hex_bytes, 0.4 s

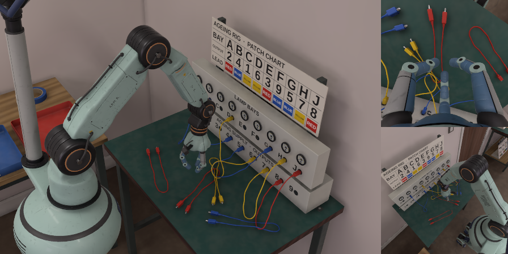R 11 1220 1289, -9 99 -13, -50 7 86, 25, tips 0 -20 147, 17 10 146, -18 10 146. Base. Camera 2090, 0 63 78, 100 0 0

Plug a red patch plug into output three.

91973C954857B1F2AAD41800800800800800800800800800800800800
